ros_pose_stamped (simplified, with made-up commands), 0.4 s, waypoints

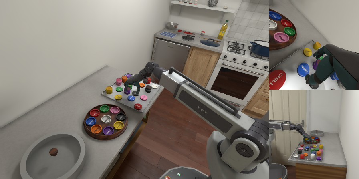R 583 -399 941, 1 0 -100, 98 -18 1, 67, tips 15 7 122, 24 89 123, 6 89 123, -9 31 78, -19 33 70. Camera 508 419 1565, 5 -80 -60, -99 -13 9
pose: {position: {x: 0.5831, y: -0.3991, z: 0.9412}, orientation: {x: 0.768, y: 0.641, z: 0.003, w: 0.001}}
gripper: {position: 0.0672}
thumb: {thumb_x: 0.0152, thumb_y: 0.0065, thumb_z: 0.1223}
index: {index_x: 0.0235, index_y: 0.0888, index_z: 0.1229}
middle: {middle_x: 0.0059, middle_y: 0.0886, middle_z: 0.1230}
ring: {ring_x: -0.0086, ring_y: 0.0313, ring_z: 0.0783}
little: {little_x: -0.0187, little_y: 0.0327, little_z: 0.0704}

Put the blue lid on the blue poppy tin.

pose: {position: {x: 0.5800, y: -0.3969, z: 0.8768}, orientation: {x: 0.768, y: 0.641, z: 0.001, w: -0.002}}
gripper: {position: 0.0676}
thumb: {thumb_x: 0.0152, thumb_y: 0.0062, thumb_z: 0.1223}
index: {index_x: 0.0235, index_y: 0.0889, index_z: 0.1235}
middle: {middle_x: 0.0059, middle_y: 0.0888, middle_z: 0.1230}
ring: {ring_x: -0.0086, ring_y: 0.0314, ring_z: 0.0781}
little: {little_x: -0.0177, little_y: 0.0320, little_z: 0.0704}
